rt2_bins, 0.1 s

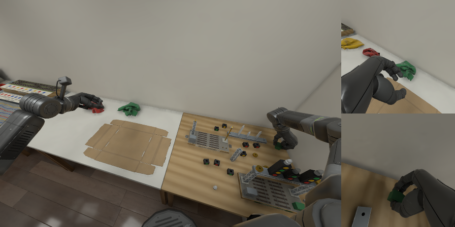R 299 -734 63, 0 0 -100, -75 -67 0, 17, tips 15 29 124, 24 61 125, 7 61 125, -9 40 59, -21 40 54. L 621 212 297, 27 -65 -71, -93 -37 -1, 26, tips 15 -26 124, 24 -67 125, 6 -67 125, -10 -40 66, -21 -39 60. Base. Head -14 41. Camera 84 -22 660, 72 -18 -67, -24 -97 0

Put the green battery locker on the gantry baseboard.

0 136 139 140 128 128 128 250 128 128 128 128 128 128 128 128 128 128 128 128 128 128 127 128 128 128 128 128 128 185 128 128 128 128 128 128 128 128 128 128 128 128 128 128 128 128 128 128 128 128
